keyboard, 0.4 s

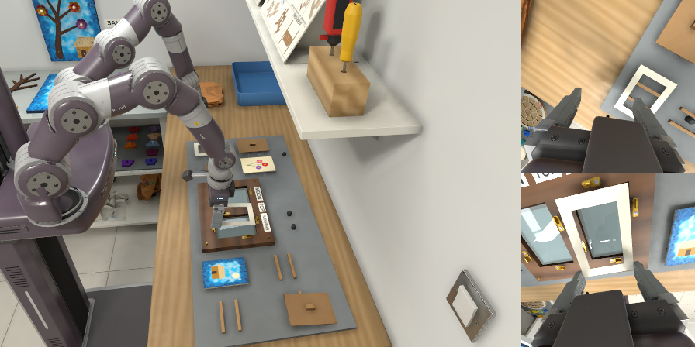R -111 823 838, -14 99 4, 17 7 -98, 89. L -212 820 1324, 10 96 26, 47 19 -86, 94. Base. Camera 1709, 2 62 78, 100 -3 0

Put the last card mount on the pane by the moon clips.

R> x6 L> a15 r4 s13 k3 e4 j6
